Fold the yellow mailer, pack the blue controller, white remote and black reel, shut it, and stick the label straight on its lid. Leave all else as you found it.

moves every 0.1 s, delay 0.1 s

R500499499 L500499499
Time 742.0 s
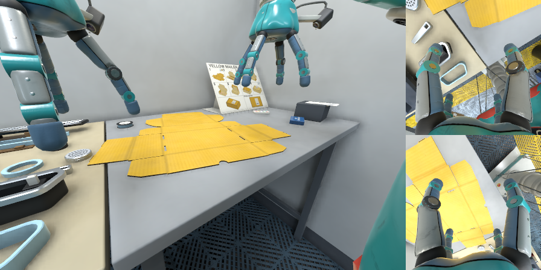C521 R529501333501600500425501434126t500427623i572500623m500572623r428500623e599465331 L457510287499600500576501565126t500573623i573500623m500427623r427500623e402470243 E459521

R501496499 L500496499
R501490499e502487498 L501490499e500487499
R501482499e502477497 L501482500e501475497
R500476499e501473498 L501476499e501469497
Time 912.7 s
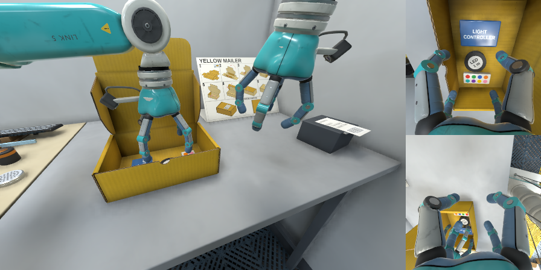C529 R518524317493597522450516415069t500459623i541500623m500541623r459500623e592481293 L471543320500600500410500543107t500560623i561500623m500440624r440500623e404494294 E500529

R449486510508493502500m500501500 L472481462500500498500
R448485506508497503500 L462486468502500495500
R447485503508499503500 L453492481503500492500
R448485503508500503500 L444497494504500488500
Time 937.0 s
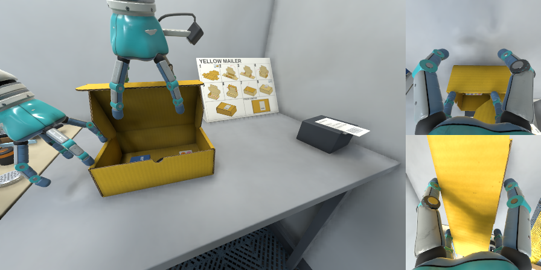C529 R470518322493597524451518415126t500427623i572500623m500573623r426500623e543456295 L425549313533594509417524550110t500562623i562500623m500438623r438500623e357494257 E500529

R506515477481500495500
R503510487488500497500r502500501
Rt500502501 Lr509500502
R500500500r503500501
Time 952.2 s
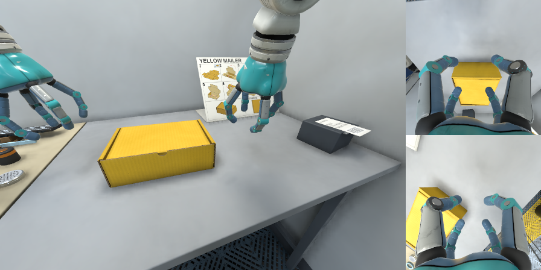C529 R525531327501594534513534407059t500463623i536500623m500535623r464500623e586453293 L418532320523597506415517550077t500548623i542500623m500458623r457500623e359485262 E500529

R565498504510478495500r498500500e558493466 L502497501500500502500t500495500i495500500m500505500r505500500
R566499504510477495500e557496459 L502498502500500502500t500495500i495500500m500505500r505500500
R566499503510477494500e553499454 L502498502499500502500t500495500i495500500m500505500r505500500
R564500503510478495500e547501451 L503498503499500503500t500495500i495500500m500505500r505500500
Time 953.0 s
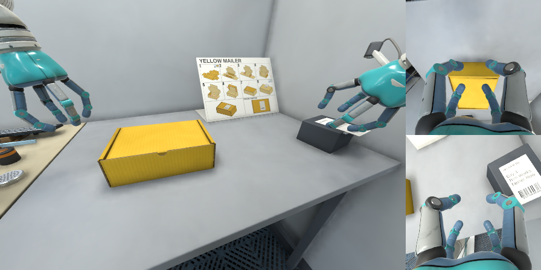C529 R581532331484581556570549449064t500462623i539500623m500538623r461500623e631451255 L421531324513599503414510550053t500536623i531500623m500470623r469500623e365485270 E500529

R543507503507486497500 L507499508499500507500t500495500i496500500m500505500r505500500
R537506503506488497500 L506498507499500506500t500495500i496500500m500505500r505500500
R529505502505490497500 L505499505499500504500t500495500i496500500m500505500r505500500
R522504501504492498500 L504499504499500503500t500495500i496500500m500505500r505500500
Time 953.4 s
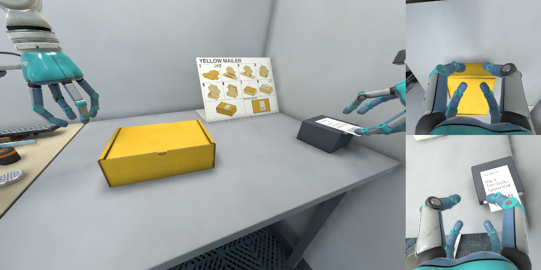C529 R595535332477578559579550465064t500462623i539500623m500538623r461500623e634452248 L423531327505600501413503549043t500531623i527500623m500474623r474500623e369485275 E500529

R520503501503493498500 L503499503499500503500t500495500i496500500m500505500r505500500
R521503501503493498500 L503498503499500503500t500495500i496500500m500505500r505500500
R521503502504493498500 L503498503500500503500t500495500i496500500m500505500r505500500
R520504501504493498500 L503499504500500503500t500495500i496500500m500505500r505500500
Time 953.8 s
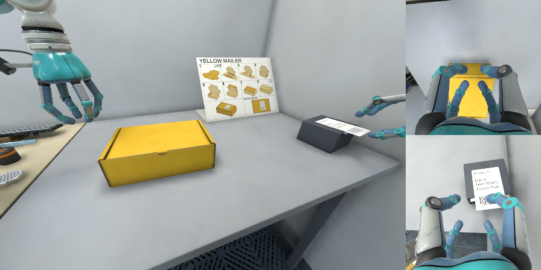C529 R604537332473575560584549476064t500462623i539500623m500538623r461500623e634451246 L425531329500600500413500549031t500524623i523500623m500480623r479500623e373484278 E500529

R520504500503493498500 L504499503499500503500t500495500i496500500m500505500r505500500
R518503500503494498500 L503498503499500503500t500495500i496500500m500505500r505500500
R510500500502496499500 Lt500495500i495500500m500505500r505500500
R503499500 Lt500495500i495500500m500505500r505500500
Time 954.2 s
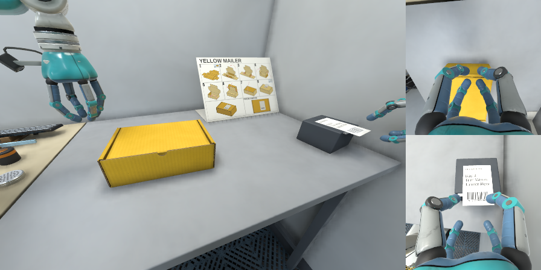C529 R612539333469573561587548486064t500462623i539500623m500538623r461500623e638458242 L426531330496600499413497549019t500518623i518500623m500486623r485500623e376484281 E500529

L500499499t500495500i495500500m500505500r505500500
Lt500495500i495500500m500505500r505500500
Lt500495500i495500500m500506500r506500500
R499498499 Lt500495500i495500500m500506500r506500500
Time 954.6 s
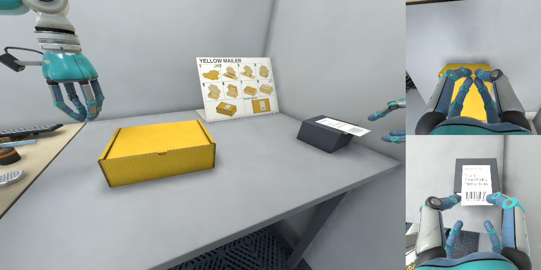C529 R612539333469573560587548486064t500462623i539500623m500538623r461500623e638459241 L426531330496600499413497549008t500512623i513500623m500491624r490500624e376484281 E500529

L500498498t500494500i495500500m500506500r506500500
Lt500494500i494500500m500505499
Lt500494499i494500499r505500498
Lt500496498i496500498m500506497r507500497
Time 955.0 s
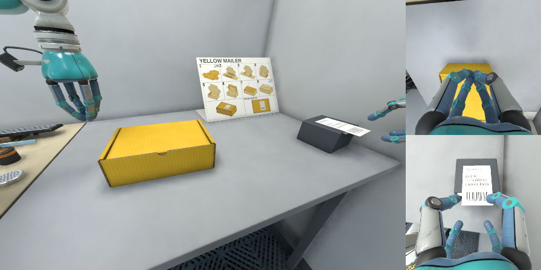C529 R612539333469573560587548487064t500462623i539500623m500538623r461500623e638459241 L426531330496600499413497549000t500507625i508500625m500493625r492500625e376484281 E500529

Lt500494497i492500496m500510495r511500495
hold
R500505503502500501500t500505500i495500500m500495500r505500500 Lt500494497
R501516509505499502500
R500521512505499503500t500505500i495500500m500495500r505500500
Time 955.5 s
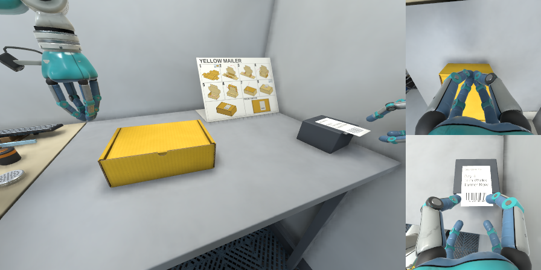C529 R612541334468572562586549488059t500464623i537500623m500537623r463500623e638460242 L426531330496600499413497549000t500507624i508500624m500494625r493500626e376484281 E500529

R500517512504500503500t500505500i495500500m500495500r505500500 Lm500509495r509500495
R497508512503500501500t500505500i495500500m500495500r505500500 Li493500496
R494503512502500500500t500505500i495500500m500495500r505500500 Lm500508495
R493500511t500505500i495500500m500495500r505500500 Lt500495497r509500495
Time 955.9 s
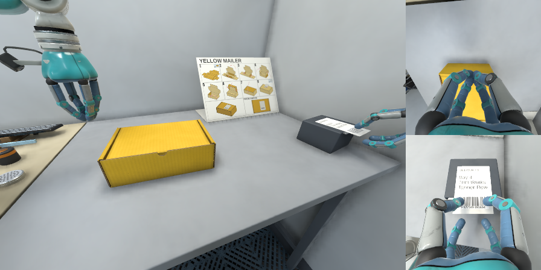C529 R611547341465567565585552491046t500471623i530500623m500530623r470500623e638471246 L426531330496600499413497549000t500506624i508500624m500494625r493500625e376484281 E500529

Rt500505500i495500500m500495500r505500500
Rt500505500i495500500m500495500r505500500
Rt500505500i495500500m500495500r505500500 Lt500495497r508500495
Rt500505500i495500500m500495500r505500500
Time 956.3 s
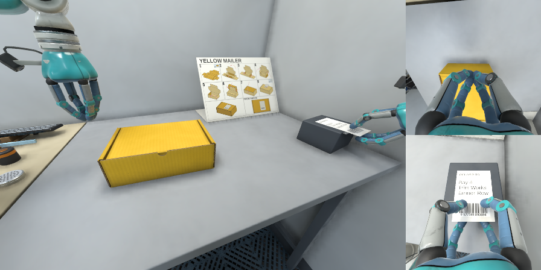C529 R610548342465567566585552491034t500477623i525500623m500524623r475500623e637471248 L426531330496600499413497549000t500507624i508500624m500494624r493500625e376484281 E500529

Rt500505500i494500500m500495500r505500500
Rt500505500i494500500m500495500r505500500
Rt500505500i494500500m500495500r505500500 Lm500507495
R500498499t500505500i494500500m500495500r505500500
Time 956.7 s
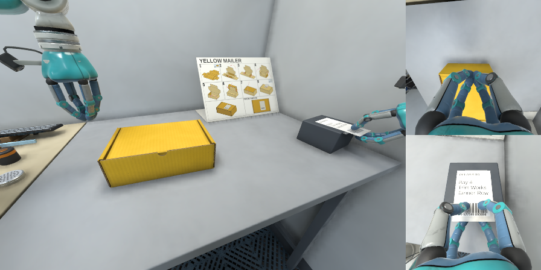C529 R610548342466567566585552491022t500483623i518500624m500519623r481500623e637471248 L426531330496600499413497549000t500507624i508500624m500494624r493500624e376484281 E500529

Rt500505500i494500500m500495500r505500500 Lt500496497m500507496
R500497500t500505500i494500500m500495500r505500500 Li494500497r508500496
Rt500505500i494500500m500495500r506500500
Rm500494500r506500500 Lr507500496
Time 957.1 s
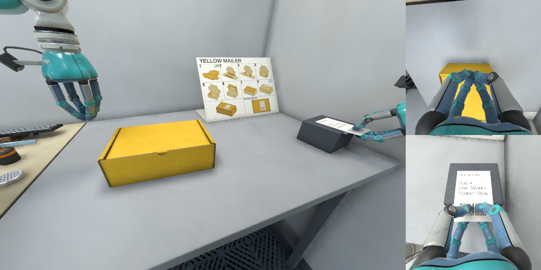C529 R610547342465567566585552491012t500489623i512500624m500514623r486500623e637471248 L426531330496600499413497549000t500507623i508500624m500493624r493500624e376484281 E500529

Rt500501499i496500498m500497499r503500499 Lm500507496
R500499499t500503498i492500495m500493496r507500496
Rt500506496i487500492m500489493r511500493
Rt500507496i486500492m500489493r511500493
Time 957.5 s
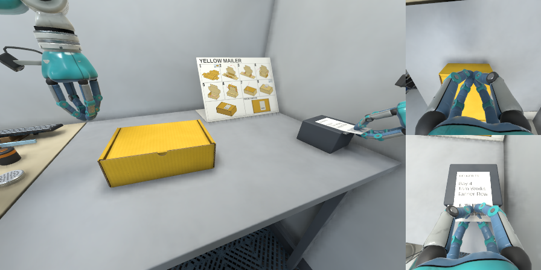C529 R610547342466567566585552491006t500492622i511500624m500511623r489500623e637470248 L426531330496600499413497549000t500507623i508500624m500493624r493500624e376484281 E500529

R500496498t500508495i483500490m500487492r513500492
R500490497t500508495 Lm500506496
R501482497m500488493
R501476498
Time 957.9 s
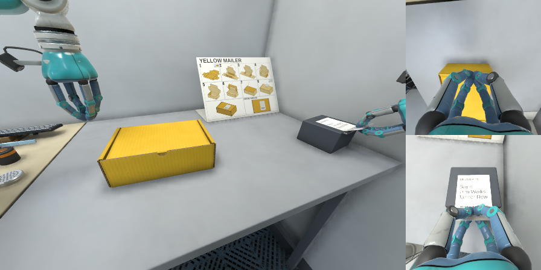C529 R610544342466567566585552491000t500494621i507500621m500508620r493500620e637469247 L426531330496600499413497549000t500507623i508500624m500493623r493500624e376484281 E500529

R498470501t500503498i492500495m500494497r505500497
R497466504m500495497 Lr506500496
R497463505t500504498 Lt500496498
R497462505t500504498
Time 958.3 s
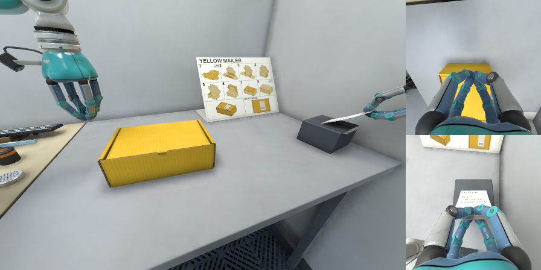C529 R609529344466567566585552491001t500493621i507500621m500508620r492500620e637460245 L426531330496600499413497549000t500507623i508500624m500493623r493500624e376484281 E500529

R498470503 Lm500506497
R498485501
Li495500497
hold
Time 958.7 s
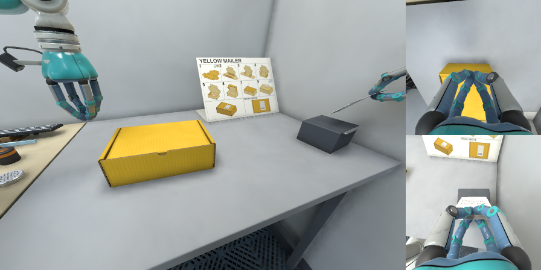C529 R608522345466567566585552491001t500493621i507500621m500508620r492500620e637457244 L426531330496600499413497549000t500507623i508500624m500493623r493500624e376484281 E500529

hold
R500498499
Lt500497498
R500498498
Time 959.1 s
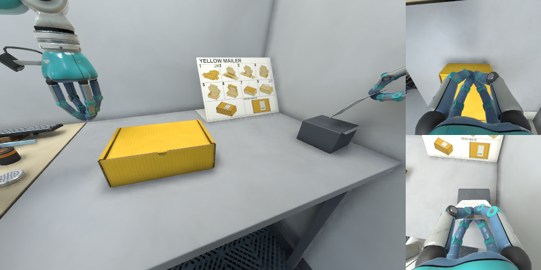C529 R608522345466567566585552491001t500493621i507500621m500508620r492500620e637457244 L426531330496600499413497549000t500507623i508500623m500493623r493500624e376484281 E500529

hold
R500498499 Lt500497498r506500497
hold
hold
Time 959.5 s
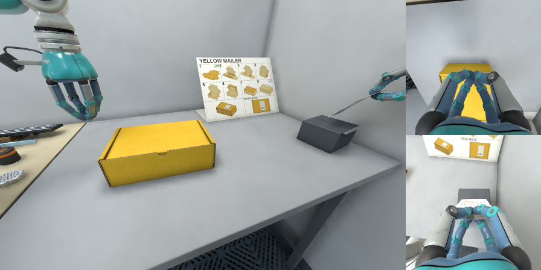C529 R608522344466567566585552491001t500493621i507500621m500508620r492500620e637457244 L426531330496600499413497549000t500507623i508500623m500493623r493500623e376484281 E500529

R482498497500501500500e496491505 L502499500m500505497
R464498496m500495498r505500498e492482510 L504499501
R457496496500502500500e489478514 L503500502
R465497496e488480515 L502500502
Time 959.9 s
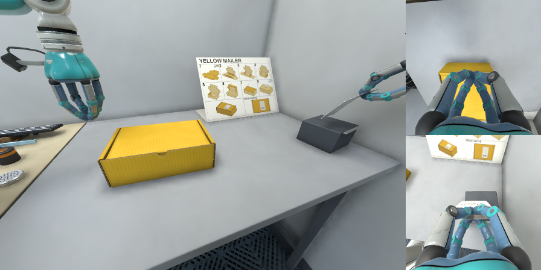C529 R597521344467567566585552490001t500493621i507500621m500508621r492500621e634451248 L427531331496600499413497550001t500507623i508500623m500493623r493500623e377484282 E500529

R471498495e490485512 L503499501
R474499495e496498508 L503498500
R474498496500501501500 L503499500
R471498496500502500500 L503499501r505500497
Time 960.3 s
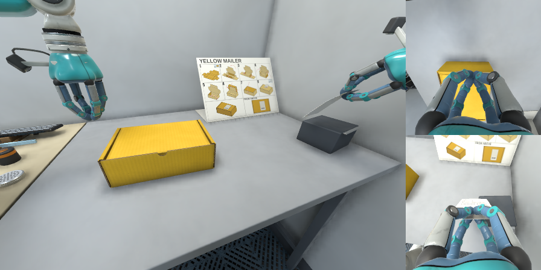C529 R586521342467567566585552489001t500493621i507500621m500508621r492500621e631448251 L428531331496600499413497549001t500507623i508500623m500493623r493500623e378484283 E500529

R457498495500503500500 L504500502
R443497494500503500500 L505500503i495500497
R438497494500503500500 L505500503t500497498
R438498494500503500500 L505500503
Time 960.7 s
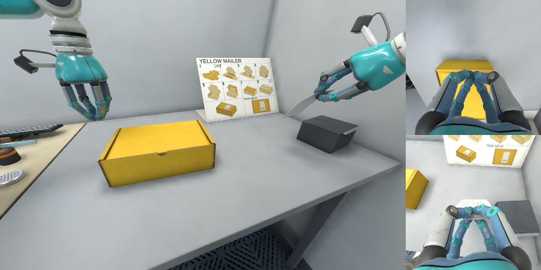C529 R563521340471567568584552485001t500493621i507500621m500508621r492500621e628455261 L430532333496600499413497549001t500507623i508500623m500493623r492500623e380485284 E500529

R438498493500503501500e471511541 L506500503
R438499493500503501500e465507542 L506500503t500499500i497500500m500499500r499500500
R437498493500503500500e458509543 L505500503r499500500
R437499493500503500500e453510541 L505500503t500499500r501500500
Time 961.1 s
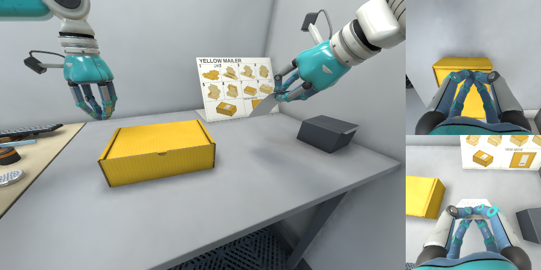C529 R539521338473567569583552482001t500493621i507500621m500508621r492500621e618458274 L432532334496600499413497549002t500508623i508500624m500492623r491500624e382485285 E500529

R438500493500503500500e446510538 L506500503
R439501493501503500500e442508533 L506500502
R439502493500503500500e439504527 L506499502t500498499
R438503493500503500500e435504522 L506500502t500500498i496500497m500500498r501500497
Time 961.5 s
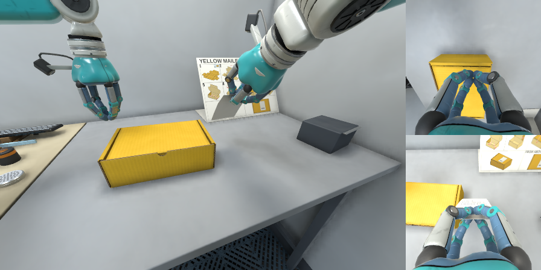C529 R512521336476567570582552478001t500493621i507500621m500508621r492500621e596462291 L435533336496600499413497549003t500508623i508500624m500491623r491500624e384485287 E500529

R438504493500503500500e434506516 L506500503t500499497i494500496m500502497r503500496
R438503492501503500500 L505499503
R438505492500503500500 L505501502t500499499
R446502494500502500500 L505499502r502500499
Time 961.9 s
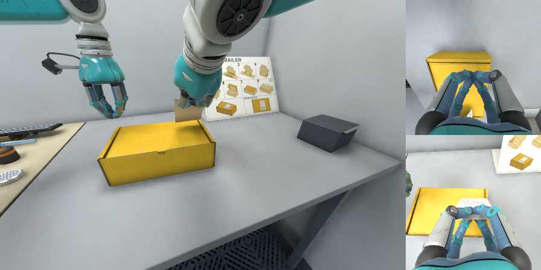C529 R485523334480567571581552474001t500493621i507500621m500508621r492500621e568464298 L437533337496600499413497549004t500508621i506500623m500491622r492500621e387485288 E500529

R470501495 L503499501
R491499497i491500495m500494497
Rm500495497r504500498 L501498499
hold
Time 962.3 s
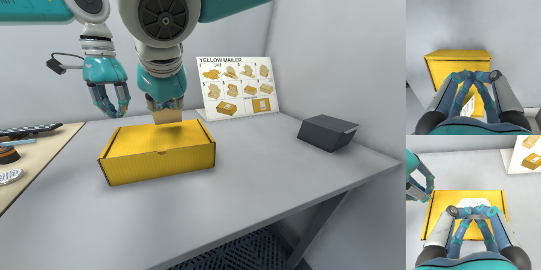C529 R474524333481567572581552473001t500493621i507500621m500508621r492500621e553467298 L438533338496600499413497549004t500509622i506500623m500491622r492500622e388485289 E500529

Ri492500495
hold
hold
hold
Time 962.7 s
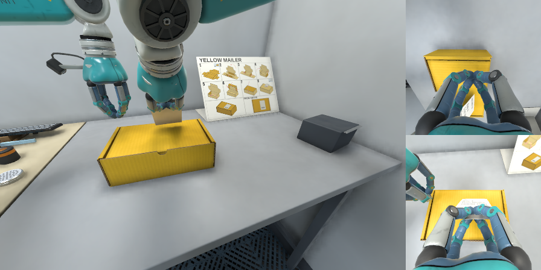C529 R474524333480567572581552473001t500493621i507500621m500508621r492500621e553467298 L439533338496600499413497550004t500509622i506500623m500491622r492500622e388485289 E500529

hold
hold
hold
hold
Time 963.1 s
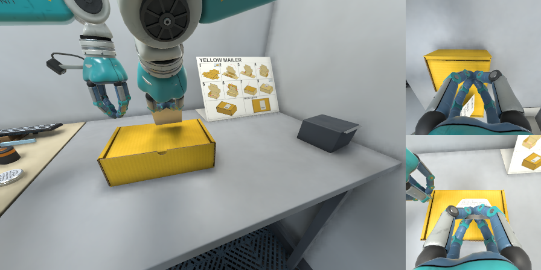C529 R474524332480567572581552473001t500493621i507500621m500508621r492500621e553467298 L438533338496600499413497550004t500509622i506500623m500491622r492500622e388485289 E500529

hold
hold
hold
hold
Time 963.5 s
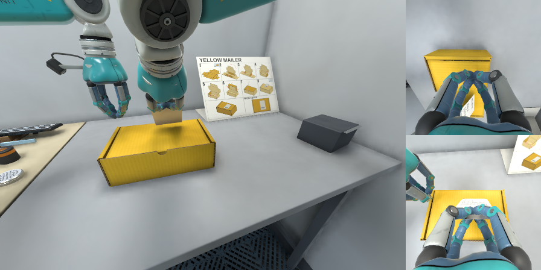C529 R474524333480567572581552473001t500493621i507500621m500508621r492500621e553467298 L438533338496600499413497549004t500509622i506500623m500491622r492500622e388485289 E500529

hold
hold
hold
hold
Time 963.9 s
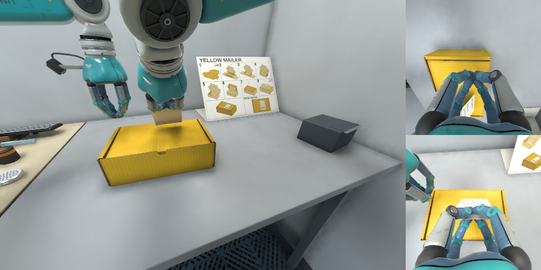C529 R474524333480567572581552473001t500493621i507500621m500508621r492500621e553467298 L438533338496600499413497549004t500509622i506500623m500491622r492500622e388485289 E500529

hold
hold
hold
hold
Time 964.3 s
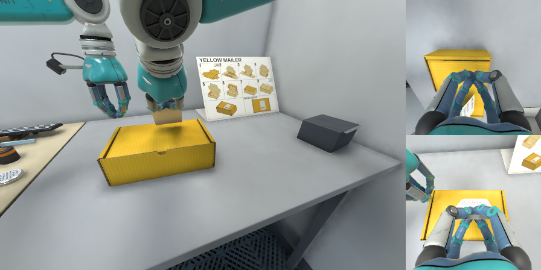C529 R474524333480567572581552473001t500493621i507500621m500508621r492500621e553467298 L438533338496600499413497549004t500509622i506500623m500491622r492500622e388485289 E500529

hold
hold
hold
hold
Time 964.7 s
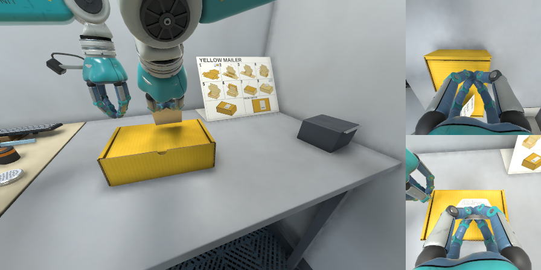C529 R474524333480567572581552473001t500493621i507500621m500508621r492500621e553467298 L438533338496600499413497549004t500509622i506500623m500491622r492500622e388485289 E500529

R500503501t500505497r503500498 L508500502e508497503
R499508501 L516502504
R500512499 L520503505
R501516496t500504498r504500498 L519504505
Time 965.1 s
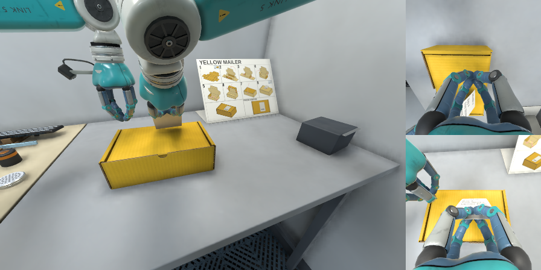C529 R474528333480567572581552473001t500493621i507500621m500507621r492500621e553469298 L443536339496600499413497549004t500509622i506500623m500491622r492500622e391487290 E500529

R502514493 L519502505
R503516488 L519502504
R503518487 L519502505
R503518490 L519502505
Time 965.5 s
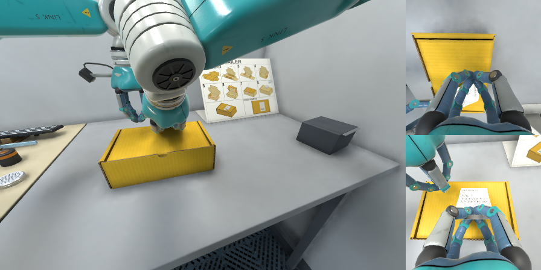C529 R475536330480567572581552473001t500493621i507500621m500507621r492500621e552474298 L451538342496600499413497549004t500509622i506500623m500491622r492500622e399487293 E500529

R502517492 L519502505
R502514494 L520503505500500500500
R501508496 L526509507
L531516507
